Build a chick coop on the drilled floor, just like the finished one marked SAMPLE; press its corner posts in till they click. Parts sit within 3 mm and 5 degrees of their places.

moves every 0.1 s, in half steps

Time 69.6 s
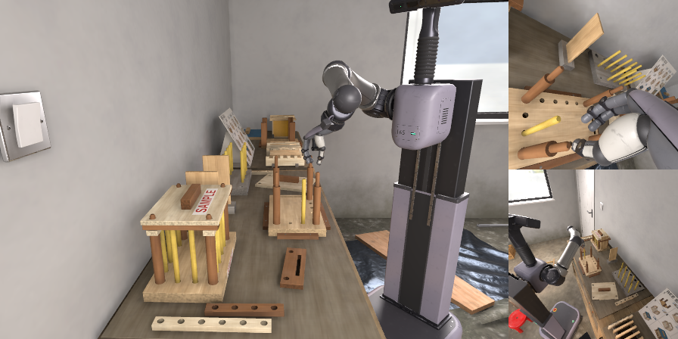C516 R544559480503600500436501577020t512523605i520556606m505556605r492534555e569501535

hold
R488504505498500499500
hold
hold
hold
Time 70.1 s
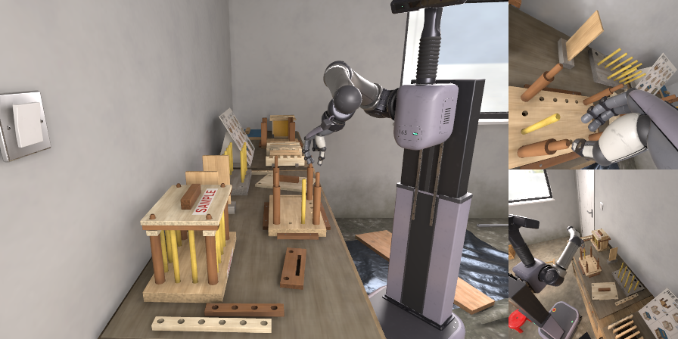C516 R543560480503600500436502577020t512523605i520556606m505556605r492534555e571501535

R510496498
hold
hold
hold
hold
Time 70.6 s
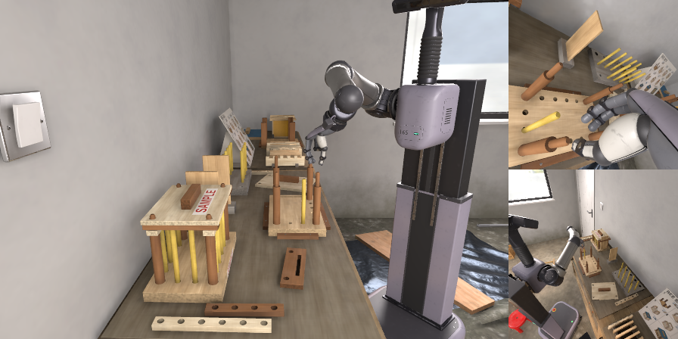C516 R543560480503600500436502577020t512523605i520556606m505556605r492534555e571501535

R498474509
R490456521500498500500e502468523
R473456550500494500500e495452549
R457472579500488500500
R443490601500484500500
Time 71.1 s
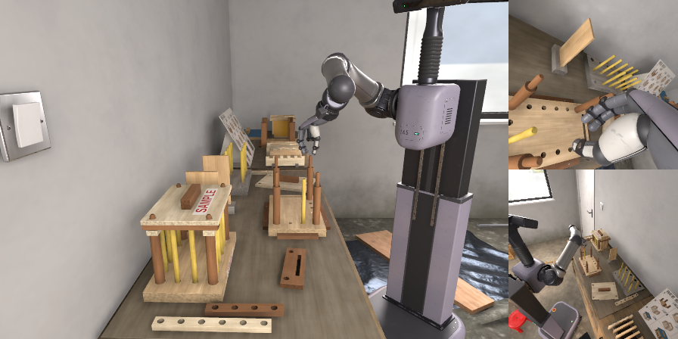C516 R538554489503600500433502574020t512523605i520556606m505556605r492534555e570495542

R437502612499482502500
R436508616500480503500
R436510616502480501500
R436508616502480501500
R436510616502480501500
